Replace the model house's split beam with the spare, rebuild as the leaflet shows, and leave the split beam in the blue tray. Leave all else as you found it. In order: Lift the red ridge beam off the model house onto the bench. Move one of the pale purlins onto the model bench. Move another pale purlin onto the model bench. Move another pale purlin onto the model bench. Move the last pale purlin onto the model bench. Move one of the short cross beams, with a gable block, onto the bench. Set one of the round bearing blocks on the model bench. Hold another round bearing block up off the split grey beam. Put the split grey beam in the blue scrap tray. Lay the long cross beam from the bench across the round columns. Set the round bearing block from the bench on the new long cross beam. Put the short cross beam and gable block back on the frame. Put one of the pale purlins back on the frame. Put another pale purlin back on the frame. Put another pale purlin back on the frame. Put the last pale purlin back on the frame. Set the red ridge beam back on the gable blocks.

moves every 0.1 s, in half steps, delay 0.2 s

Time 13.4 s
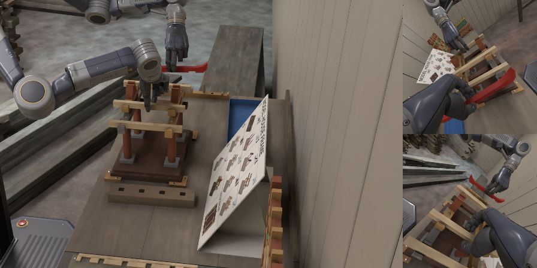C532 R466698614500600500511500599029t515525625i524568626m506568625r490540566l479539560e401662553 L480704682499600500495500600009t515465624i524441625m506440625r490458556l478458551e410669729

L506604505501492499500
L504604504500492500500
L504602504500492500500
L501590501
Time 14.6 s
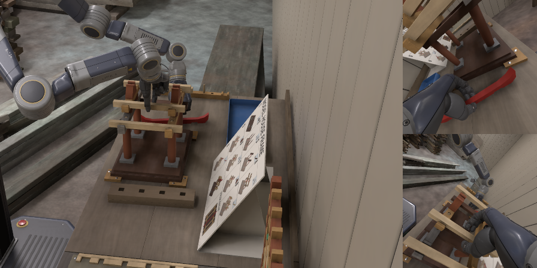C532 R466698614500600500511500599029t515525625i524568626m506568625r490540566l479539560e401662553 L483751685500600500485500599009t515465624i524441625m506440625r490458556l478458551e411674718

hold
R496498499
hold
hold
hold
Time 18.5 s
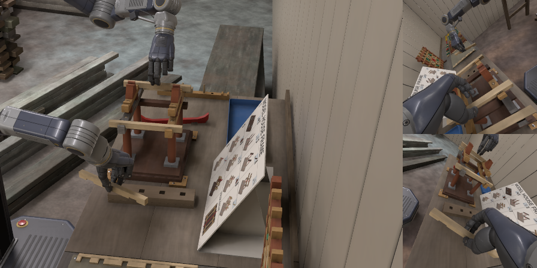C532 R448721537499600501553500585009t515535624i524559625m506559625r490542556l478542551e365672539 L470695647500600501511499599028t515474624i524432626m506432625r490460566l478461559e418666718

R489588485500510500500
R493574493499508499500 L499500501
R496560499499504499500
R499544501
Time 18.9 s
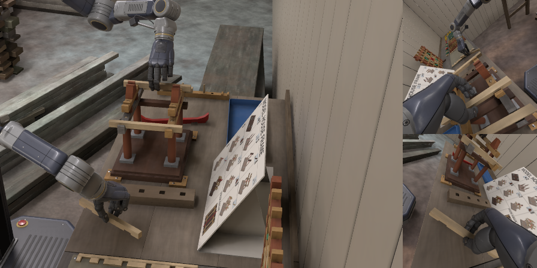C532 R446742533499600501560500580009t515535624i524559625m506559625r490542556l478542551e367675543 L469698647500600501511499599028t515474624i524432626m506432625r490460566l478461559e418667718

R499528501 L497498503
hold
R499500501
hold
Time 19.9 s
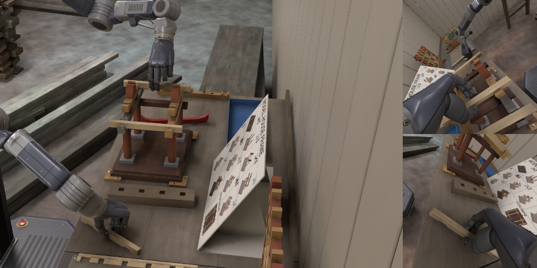C532 R446751532499600500560500580009t515535624i524559625m506559625r490542556l478542551e370675544 L470698647500600501511499599028t515474624i524432626m506432625r490460566l478461559e418667718

hold
Rt500509498i499496499m500495498 Lt500494500i500507500m500506500
Rt500501500i500499500m500499500 Lt500496500i500505500m500503500
Rt500499500i500501500m500501500 Lt500494499i499504499m500503499r500500499
Rt500498500i500503500m500503500 Lt500496500i500506500m500504500r500499500
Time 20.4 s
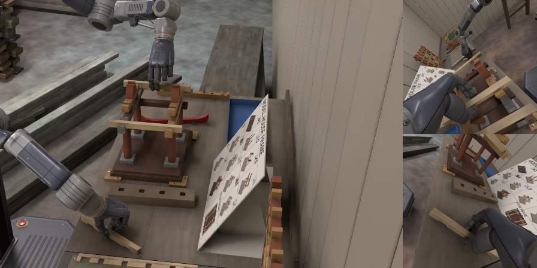C532 R446751533499600500560500580011t515534625i524560625m506559625r490542556l478542551e370675544 L469698647500600501511499599020t515471624i524436626m506436625r490460566l478461559e418667718

Rt500497500i500504500m500504500 Lt500501500i500505500
Rt500494500i500506500m500506500r500499501l500499501 Lr500500501
Rt500494500i500506500m500506500r500497503l500500503 Lt500499500m500502500
Rr500499506l501498505 Lt501492498i499503499m500502499r500500499
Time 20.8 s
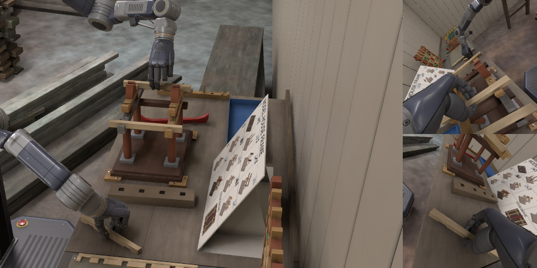C532 R446751533499600500560500580017t515531625i524563625m506563626r490542556l478542551e370675544 L470698647500600501511499599015t515470624i524441626m506439625r490459566l478461559e418667718

Rr500499505l500499503 Lt500498500i500501500m500501500r499500500
Rt500499500m500501500l501498504 Lt500498500i500501500
Rr500500502 Lt501492498i499505499m500503499r500500498l501500499
Rr500500502l501499503 Lt501485495i498508497m500506497r501500497l501500497
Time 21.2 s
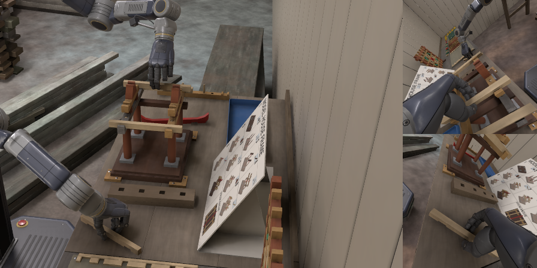C532 R446751533499600500560500580027t515526625i524568625m506568625r490540562l478540556e370675544 L470698647500600501511499599013t515469624i524442626m506441625r489460566l478461559e418667718

R499492501r500500502 L499494501t501484495m500507497
R499476501r500500502 L499480501t501484495i499509497r500500497l501500497
R497454503r500500502l500500501e485496487 L499464504r500500497
R499430507500496500500e482490481 L499454516500496500500l500500498
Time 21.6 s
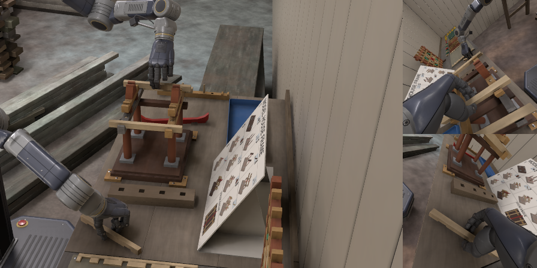C532 R446750533499600500560500580027t515526625i524568625m506568625r490540564l479539559e369675544 L470697647500600501511499599009t515467624i523443625m507442624r490460563l479461556e418667718

R503410511500490500500 L504460534500492500500r500500497l500500498
R508400521500488500500 L511480562500490500500
R511398526500486500500 L517498586500488500500t502484495m499507497r500499497l500499498
R513398531500484500500 L519506598500486500500e476500541
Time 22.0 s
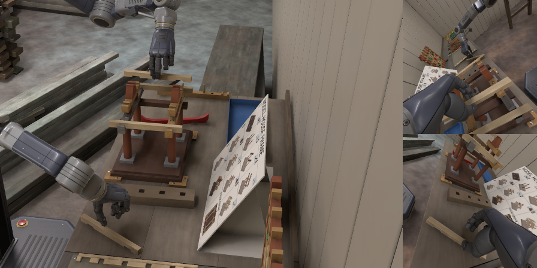C532 R447734534500600500556500583027t515526625i524568625m506568625r490540566l478539560e366673540 L471689652500600501507499600009t515467624i524443625m507442624r490460560l479461554e418665722

R513400536500484500500 L522508601500484500500e476498541
R516406547500482500500 L520516600500484500500t503485495r499499499l500499499e477502534
R518416560501482501500 L519528595500482500500e476506527
R520432576501482501500 L520542588500482500500
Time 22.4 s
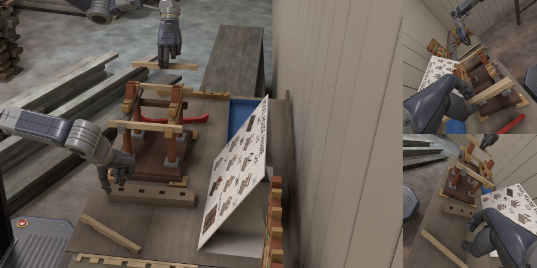C532 R450712541500600499546501589027t515526625i524568625m506568625r490540566l478539560e369668536 L476691673500600500496500600009t515467624i524443625m507442624r490459557l479460552e412666731

R521450590501482499500e538484502 L519558577501482501500m499506498r500499499l500499499
R522470598501482499500e539490508 L516574563503482500500
R522482601500484500500e545496516 L512584549501482499500
R522490604500484500500e548498522 L510592536500482500500
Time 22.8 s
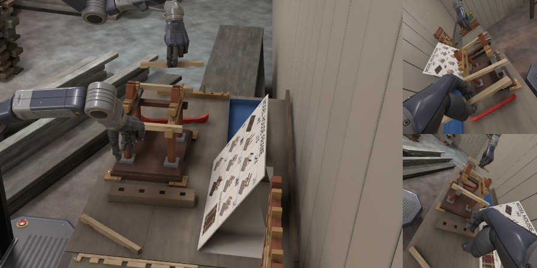C532 R455698559500600500533500594027t515526625i524568625m506568625r490540566l478539560e377664536 L480702692499600500482499598009t515467624i524443625m506442625r490458556l478458551e406669734

R522494604501484499500e549496526 L507594528500482500500
R520496602501484499500e551494530 L508596524501484499500t502486496r500499500
R519498598500484500500e551494533 L508596521501484499500i498508497
R517502588500488500500e547494532 L505594518501486499500
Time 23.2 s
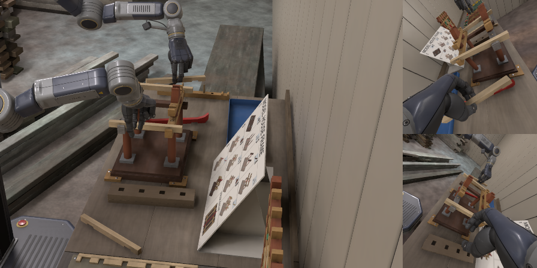C532 R461696582500600500521500598027t515526625i524568625m506568625r490540566l478539560e387664542 L483723700499600500469499595009t515467624i524443625m506442625r490458556l478458551e402674731

R513512569501490499500 L504586517501488499500t502487496m500505498
R506530538501494499500 L500572508500492497500
R501542514 L500558503500494497500
R499540501501498499500 L499542499i498507497
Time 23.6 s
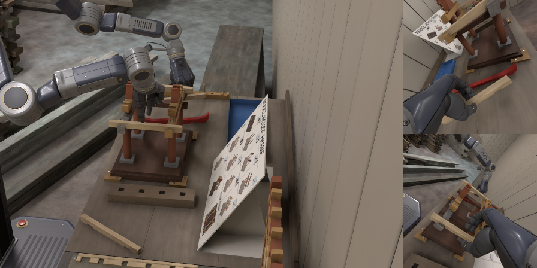C532 R465700600500600499512501599027t515526625i524568625m506568625r490540566l478539560e395664548 L485745704499600500459499591009t515467624i524443625m506442625r490457556l478458551e403676727

R497528500 L499526499
R497514500 L499512499t502488496
Lt502487496i499508497
Lt502485495
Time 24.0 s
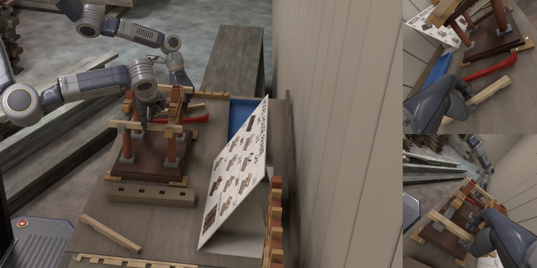C532 R465706600500600500511500599027t515526625i524568625m506568625r490540566l478539560e394666550 L485752704500600500458499591009t515467624i523443625m506443625r490457556l478458551e405676724

R499498499 Lt502484495i499508497m500505497
hold
hold
R497498497
hold
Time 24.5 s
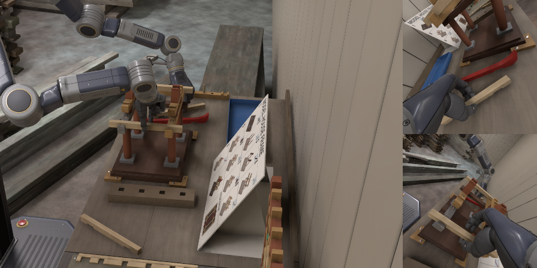C532 R465706600500600500511500599027t515526625i524568625m506568625r490540566l478539560e394666549 L485752704500600501458499591009t515467624i524443625m507443624r490457556l478458551e404676724

hold
R499500499
hold
Rt500503500i500497500m500497500 Lt502486496m499504499
Rt500506500i500489500m500489500 Lt501494498i499503499m500502499
Rm500492500 Lt500501500i500499500m500499500
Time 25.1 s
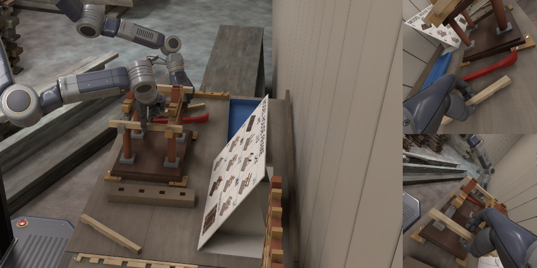C532 R465707600500600500511500599026t515526625i524568625m506568625r490540566l478539560e394666549 L485752704500600501458499591009t515467624i524443625m506443624r490457556l478458551e404676724

Rt500505500i500494500m500494500 Lt500502500i500498500m500498500
Rt500505500m500497500 Lt500503500i500497500m500497500
Rt500503500i500498500m500499500 L497498500t500504500i500496500m500496500
Rt500505498i499495498m500497498r500500499l501500499 Lt500506500i500491500m500492500r500502503l500502503
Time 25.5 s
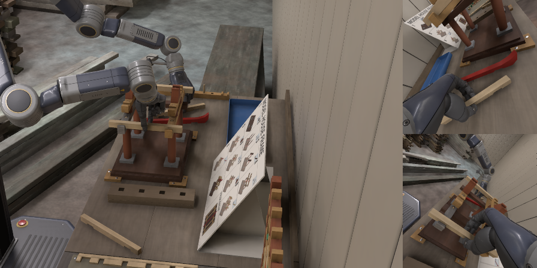C532 R465706600500600500511500599012t515533625i524559626m506559626r490540566l478539560e394666549 L485752704500600501458499591015t515470624i523441625m506440624r490457556l478458551e404676724

Rt501511496i498492497m500494497r500500497l501500497 Lt500504500m500493501r500503504l500501503
Lt500502500m500495501r500502506l501502506
Rt501512496r500500497l501500497 Lr500500504l500500504
R497498500t501514495i499492497m499493497r500500497l501501497 Lm500499500r500500503l500500503
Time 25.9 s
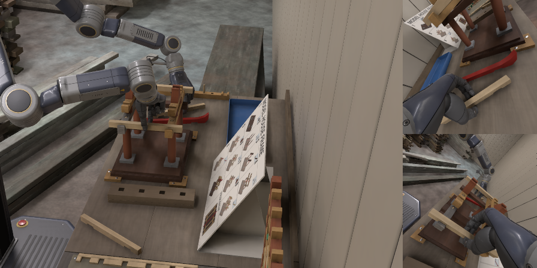C532 R465707600500600500511500599010t515533624i524558625m506558625r490540563l479539557e394666549 L485752704500600501458499591027t515475624i524433625m506433625r490460560l478460554e404676724

R497486500 L497484500r500500502l500500502
R497472497t502514495i499491497r500500497l500500498 L497468500r500500502
R495460490500502500500t502515495i498491497r500501497l500500498 L496442496500504500500r500500502
R491454481500504500500l500500498e501480482 L494418492500510500500r500500502l501500501e497488524
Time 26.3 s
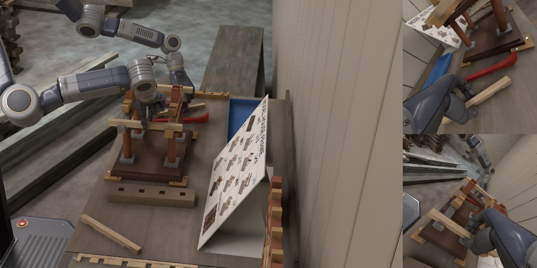C532 R465703599500600500511500599009t515534624i524558625m506558625r490540560l479539554e394665549 L485747704500600501458499591028t515475624i524432625m506432625r490460564l478460558e403676726

R487466455500508500500r500501498l500501498 L492404485499514501500
R480486427500510500500 L489400476499518501500l500501501
R476500411500512500500 L487398472500522500500l500501501
R474506404500512500500r500501499l500501499 L487396472500522500500
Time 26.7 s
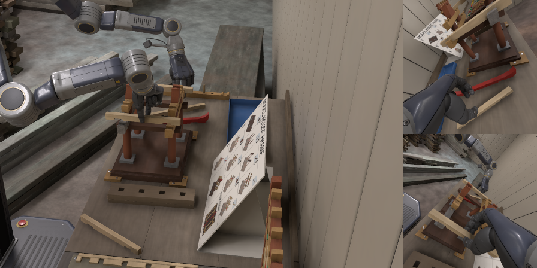C532 R462697590501600500516500599009t515534624i524558625m506558625r490541557l479540552e390664544 L484729701500600500468500595028t515475624i524432625m506432625r490460566l479460559e402674730

R474516404500514500500e458504475 L486398468499522501500
R476526408499514501500 L483404460499524501500
R476544419499514501500r499501499l500501500 L479420443500524500500e528474502
R477562430500516500500 L475438423499522501500e529480492
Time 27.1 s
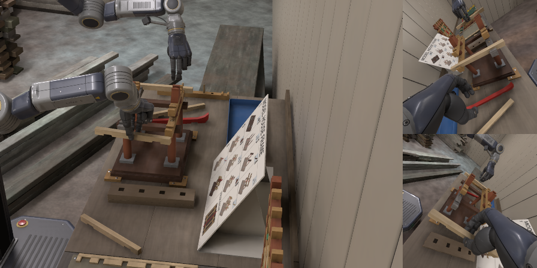C532 R456702567500600500528500596009t515534624i524558625m506558625r490542556l478541551e379666539 L480705692500600500487500599028t515475624i524432625m506432625r490460566l479461560e406669733

R480578444500516500500 L470460411499522501500e529490480
R484590458500514500500 L469478404500522500500
R486594471500514500500 L472492409500518500500
R488594475499514499500 L477504422499514501500
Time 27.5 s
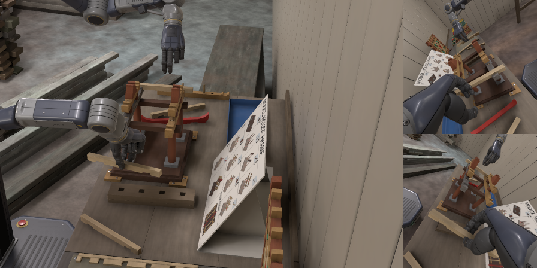C532 R453720555500600501539499592009t515534624i524558625m506558625r490542556l478542551e371672540 L474697672500600501504499600028t515475624i524432625m506432625r490460566l479461560e412667729

R489592479499514499500e491518516 L484522450499510501500
R489588482500512500500 L490538478500506500500
R492578488500508500500 L495542493499504499500
R496566496499506499500 L497536500
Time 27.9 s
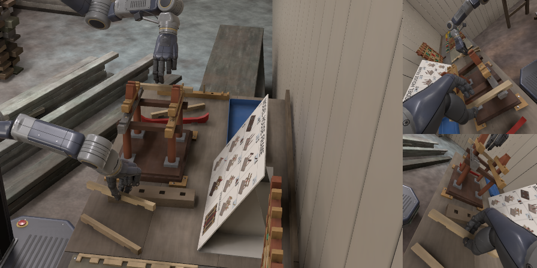C532 R450741550500600501547499588009t515534624i524558625m506558625r490542556l478542551e369676545 L471703662499600501511499599028t515475624i524432625m506432625r490460566l479461560e413669724

R497550500 L497520503
R497536500 L497506503
R499518501
R499504501
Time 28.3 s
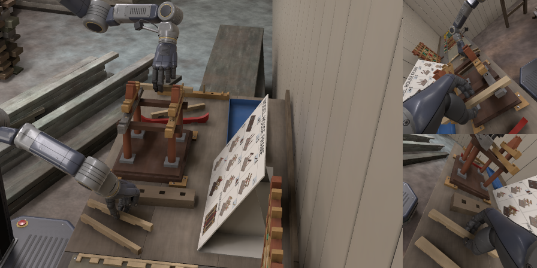C532 R450751550500600500549500587009t515534624i524557625m506558625r490542556l478542551e371678548 L471707662499600500511500599028t515475624i524432625m506432625r490460566l479461560e412671723

hold
hold
Rt501513496i499493497m500494497r500501500 Lt500498500i500502500m500502500
Rt500505499i500497499m500498499 Lt500490500i500510500m500511500
Rt500499500i500501500m500501500r500499500 Lt500497500i500501500m500501500
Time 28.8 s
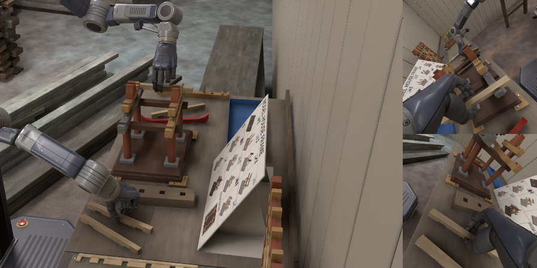C532 R450752550501600500549500587009t515533624i524557625m506558625r490542556l478542551e371678548 L471707662499600500511500599027t515475624i524433625m506432625r490460566l479461560e412671723

Rt500498500i500502500m500502500r500499500 Li500501500m500501500
Rt500497500i500503500m500503500 Lt500496500i500505500m500504500
Rt500497500i500504500m500504500 Lt500496500i500505500m500505500
Rt500490500i500512500m500511500r500500503l501498502 Lt500496500i500505500m500505500
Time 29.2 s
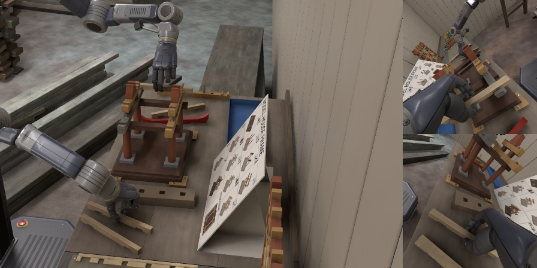C532 R450752550500600500549500587015t515530624i524560625m506560625r490542556l478542551e371678548 L471707662499600500511500599015t515469624i524439626m507439625r490460566l479461560e412671723

Rt500492500i500511500m500511500r500499504l500499503 Lt500497499i500501499m500501499
Rr500499507l500499504 Lt501491497i499504498m500504498r500500498l500500498
Ri500503500 Lt502484495i499507498m499506497r500500497l501500497
Rr500500504l501498504 Lt502484495i499507498m499507497
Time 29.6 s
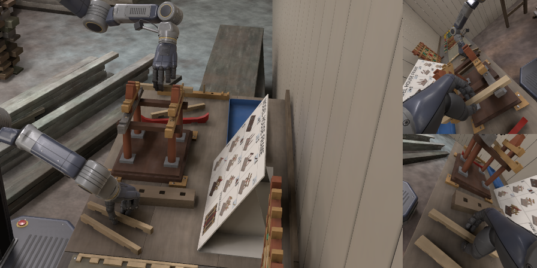C532 R450752550500600500549500587034t515522624i524571625m506571625r490541561l478541554e371678548 L471707662499600500511500599011t515467624i524441625m507441625r490460566l479461559e412671723

Rr500500502 Li499508498m499507497r500500497l501499497
Rr500500502l501499503 Lt501485495i498508497m500508497r500500497
R497486500 L499486501l500500498
R497468500 L499472501r500500497l500500498
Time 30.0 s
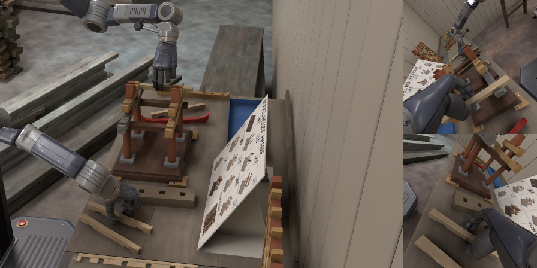C532 R450752550500600500549500587035t514522624i524572625m506572625r490541565l479539558e371678548 L471707662499600500511500599009t515466624i524442625m506442625r490460562l479460555e412671723

R497442503500506500500l500500501 L498460509500498500500
R496418507500512500500e470498486 L495452520500492500500t502484495r500499497l500499498
R495404514500518500500 L494464548500488500500e487494529
R495398520500522500500 L492486577500484500500e471502538
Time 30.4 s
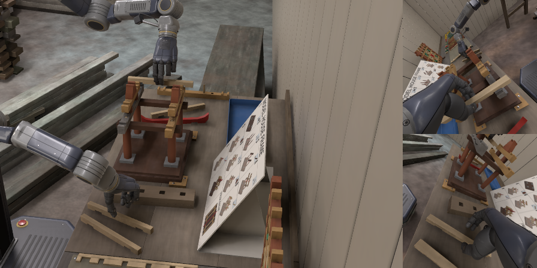C532 R450737551501600500554500584035t514522624i524572625m506572625r490541566l479539560e366678546 L471698665499600500507500600009t515466624i523442625m507442625r490459558l479460553e413669725

R495396523500526500500 L490500594500480500500r499499498l500499498
R494396524500528500500 L490506600500478500500
R494396524501528501500 L490514600500476500500
R496398526501528501500 L489526595500476500500t501485495m499507497r500498499
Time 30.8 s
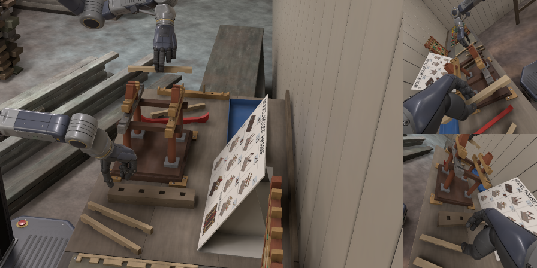C532 R449717555501600499568500573035t515522624i524572625m506572625r490541566l479539560e359679546 L470698683500600500494500600009t515466624i523442625m507442625r490458556l478459551e404671733

R494402533500530500500e505488486 L488544587501476501500
R496406545500530500500 L489562574501474501500
R497418562501530501500 L488578557500474500500e450528495
R498432579501532501500 L489588544501474499500e453528487
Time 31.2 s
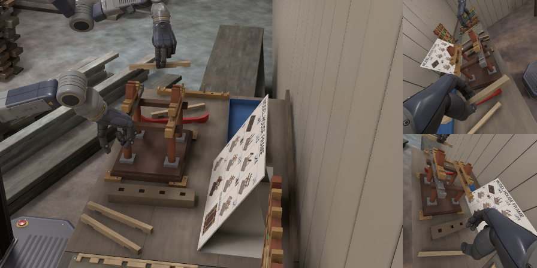C532 R449693564501600499584500554035t515522624i524572625m506572625r490541566l479539560e359677544 L467710704499600500472500596009t515466624i523442625m506442625r490457555l478459551e392677735

R499450591500532500500 L490594534501476499500e458528478
R499466599500530500500 L490594529500476500500
R501482603501530501500 L490594526500478500500
R502490605503530500500 L491590522501480499500
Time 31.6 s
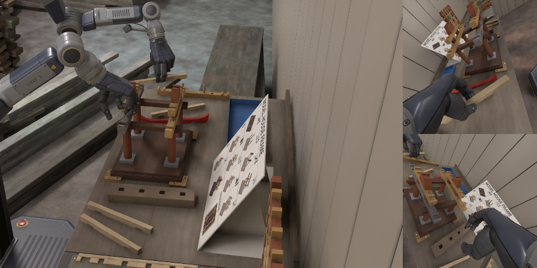C532 R449684582500600499593500535035t515522624i524572625m506572625r490541566l479539560e368677545 L466728710499600499456500590009t515466624i523442625m506442625r490457555l478459551e382683731

R501494606501530499500 L494580516503486500500
R499494605500530500500e580488537 L495566509501490499500
R501494606500528500500e588482545 L497550503
R502494605501528499500e586480560 L499536499500498500500
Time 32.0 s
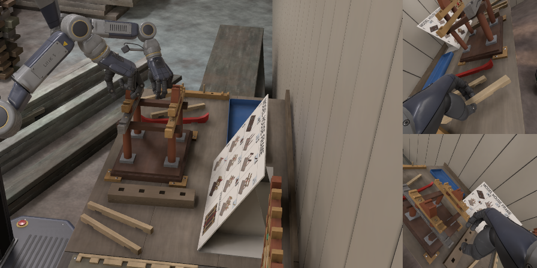C532 R450682605500600499599500513035t515522624i524572625m506572625r490541566l479539560e383676552 L465746714499600500446500584009t515466624i523442625m506442625r490457555l478459551e379687726

R502496599503524500500e577480567 L499518499
R500500592501520501500e564480569 L499504499
R497516565500516500500e536494552
R496534534501512499500
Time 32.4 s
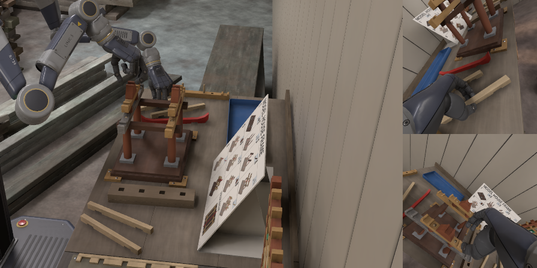C532 R451682629500600499600500493035t515522624i524572625m506572625r490541566l479539560e400671566 L465752714499600500446500584009t515466624i523442625m506442625r490457555l478459551e380687726

R498544511
R499546501
R497546497500500500500
R497546497
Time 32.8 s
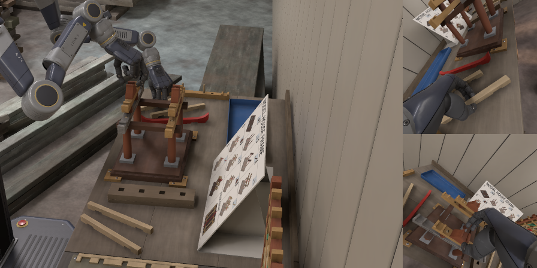C532 R451692632500600500599500489035t515522624i524572625m506572625r490541566l479539560e398675570 L465752714499600500446500584009t515466624i523442625m506442625r490457555l478459551e379687726

R499542499
R497534500e484508494
R499520499
hold
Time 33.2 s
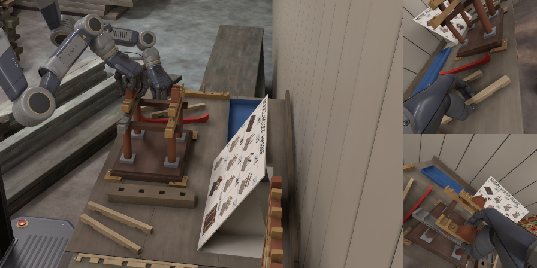C532 R451700632500600500599500489035t515522624i524572625m506572625r490541566l479539560e393678569 L465752714499600500446500584009t515466624i523442625m506442625r490457555l478459551e380687726

hold
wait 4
L498498496
hold
hold
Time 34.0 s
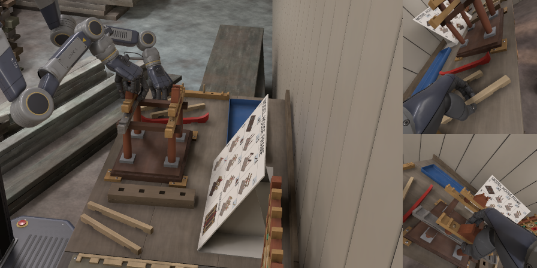C532 R451701632500600500599500489035t515522624i524572625m506572625r490541566l479539560e393678569 L465752714499600500446500584009t515466624i523442625m506442625r490457555l478459551e380687726

hold
Rt500506500i500494500m500494500 L497500500t500491497i500504499m500505498
Rt501503500i500497500m500497500 Lt500498500i500501500m500501500
Rt501506499i499497499r500500499l500500499 Lt500501500i500499500m500499500
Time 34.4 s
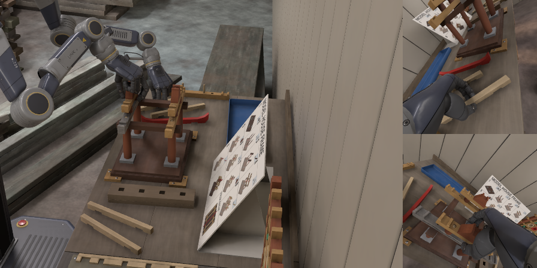C532 R451701632500600500599500489030t515524624i524569625m506569625r490541566l479539560e393678569 L465752714499600500446500584010t515466624i523442625m506442625r490457555l478459551e380687726

Rt500504500i500495500m500496500r500500501l501500500 Lt500502500i499497500m500497500
Ri500496500 Lt500503500i500496500m500496500
Rm500496500r500500501 L499498499t500506500i500494500m500493500r500501501l500501501
Rt500499500i500499500 Lt500511500i500488500m500488500r500501502
